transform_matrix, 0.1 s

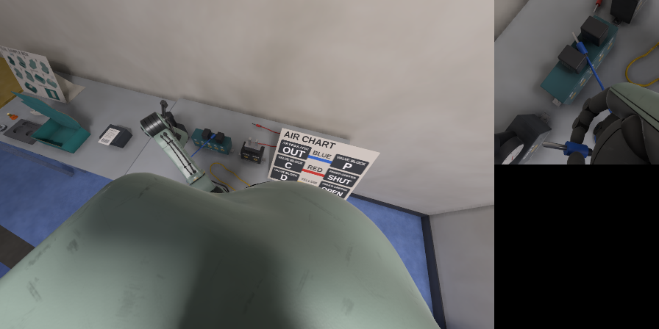R 267 621 1045, -2 79 -61, 41 -55 -73, 1, tips 22 41 129, 29 68 130, 8 54 76, -14 52 67. Base. Camera 81 35 1714, 36 25 -90, 57 -82 0
matrix: 0.912 0.410 -0.020 0.267 0.264 -0.547 0.794 0.621 0.315 -0.730 -0.607 1.045; gripper: 0.001; thumb: 0.022 0.041 0.129; index: 0.029 0.068 0.130; middle: 0.008 0.054 0.076; ring: -0.014 0.052 0.067
base: 0.000 0.000 0.000

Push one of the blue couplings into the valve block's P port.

matrix: 0.956 0.291 -0.023 0.267 0.209 -0.626 0.752 0.599 0.204 -0.724 -0.659 0.986; gripper: 0.000; thumb: 0.026 0.049 0.125; index: 0.026 0.060 0.125; middle: 0.008 0.054 0.075
